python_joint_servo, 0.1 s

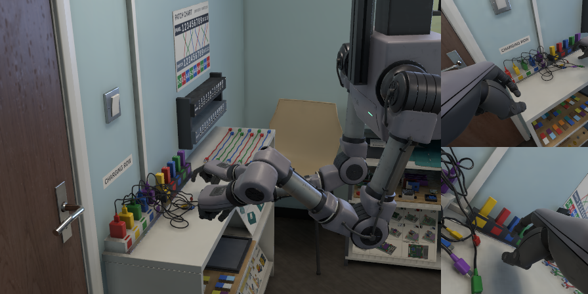R joints -4 -3 86 -82 -39 87, 525 -335 40, 50 -41 -77, 59 -49 64, 15, tips 21 26 125, 23 77 125, 5 34 76, -11 33 67, -26 33 61. L joints 9 -4 123 32 -88 -12, 494 124 153, 8 -39 -92, -86 44 -26, 1, tips 21 -32 125, 22 -60 126, 5 -34 76, -11 -33 67, -26 -33 61. Torso joints 457. Base. Camera 524 1360 785, -4 -94 -34, -100 5 -3
right.servo_j([-0.067, -0.045, 1.496, -1.430, -0.684, 1.521])
right.gripper.move(0.015)
right.move_thumb(0.021, 0.026, 0.125)
right.move_index(0.023, 0.077, 0.125)
right.move_middle(0.005, 0.034, 0.076)
right.move_ring(-0.011, 0.033, 0.067)
right.move_little(-0.026, 0.033, 0.061)
left.servo_j([0.155, -0.078, 2.144, 0.554, -1.541, -0.210])
left.gripper.move(0.001)
left.move_thumb(0.021, -0.032, 0.125)
left.move_index(0.022, -0.060, 0.126)
left.move_middle(0.005, -0.034, 0.076)
left.move_ring(-0.011, -0.033, 0.067)
left.move_little(-0.026, -0.033, 0.061)
torso.move(0.457)
base.move(0.000, 0.000, 0.000)

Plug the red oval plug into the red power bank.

right.servo_j([-0.070, -0.047, 1.502, -1.429, -0.685, 1.516])
right.gripper.move(0.016)
right.move_index(0.023, 0.078, 0.125)
right.move_ring(-0.010, 0.033, 0.067)
right.move_little(-0.026, 0.033, 0.060)
left.gripper.move(0.000)
left.move_thumb(0.021, -0.031, 0.125)
left.move_ring(-0.010, -0.033, 0.067)
